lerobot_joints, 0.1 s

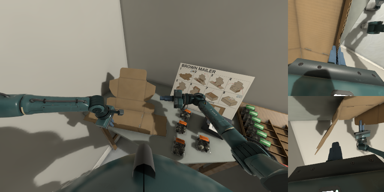R joints 32 29 -28 71 -63 65 -94, 548 -114 136, 21 97 -15, -97 18 -17, 0. L joints 84 49 -111 114 68 -63 -31, 414 188 54, 14 -5 -99, -97 21 -15, 3. Torso joints 428. Base. Head 0 43. Camera 112 0 561, 73 0 -68, 0 -100 0
{"right_j1.pos": 31.7, "right_j2.pos": 29.0, "right_j3.pos": -27.7, "right_j4.pos": 71.2, "right_j5.pos": -62.7, "right_j6.pos": 65.3, "right_j7.pos": -94.4, "right_grip.pos": 0, "left_j1.pos": 84.3, "left_j2.pos": 48.7, "left_j3.pos": -111.2, "left_j4.pos": 114.1, "left_j5.pos": 67.8, "left_j6.pos": -63.3, "left_j7.pos": -30.6, "left_grip.pos": 2, "t1.pos": 427.6, "forward.pos": 0.0, "left.pos": 0.0, "turn_left.pos": 0.0, "pan.pos": -0.1, "tilt.pos": 43.0}

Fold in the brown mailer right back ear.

{"right_j1.pos": 34.5, "right_j2.pos": 30.4, "right_j3.pos": -30.7, "right_j4.pos": 73.0, "right_j5.pos": -69.6, "right_j6.pos": 65.3, "right_j7.pos": -102.3, "right_grip.pos": 0, "left_j1.pos": 84.2, "left_j2.pos": 48.2, "left_j3.pos": -111.5, "left_j4.pos": 113.7, "left_j5.pos": 68.1, "left_j6.pos": -63.5, "left_j7.pos": -31.2, "left_grip.pos": 0, "t1.pos": 427.4, "forward.pos": -0.1, "left.pos": 0.0, "turn_left.pos": 0.0, "pan.pos": -0.1, "tilt.pos": 42.9}
